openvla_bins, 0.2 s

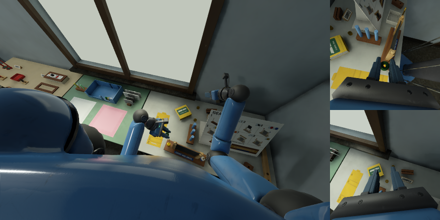R 279 -97 681, -14 -13 98, 97 -20 11, 33. L 15 149 676, 60 52 60, -24 84 -49, 25. Base. Camera 868, 0 -50 -86

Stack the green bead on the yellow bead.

128 128 128 128 128 128 90 122 136 120 130 133 134 55 128 128 128
